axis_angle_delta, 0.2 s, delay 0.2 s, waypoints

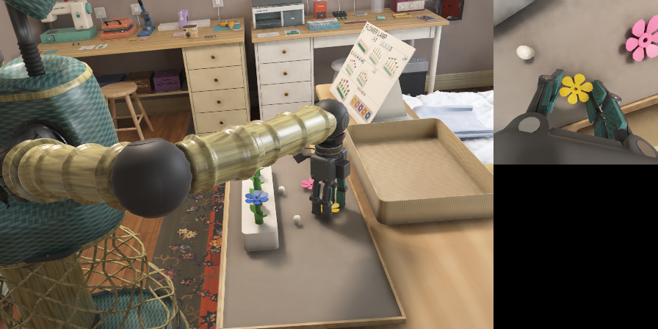R 760 -197 33, 0 0 -100, 66 76 0, 51. Base. Camera 616 -1110 673, -4 87 -49, 100 0 -9

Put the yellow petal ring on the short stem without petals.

position: 0.0 0.0 1.6; rotation: -0.42 -0.84 0.34 0.1; gripper: 4.1
base: 0.0 0.0 0.0
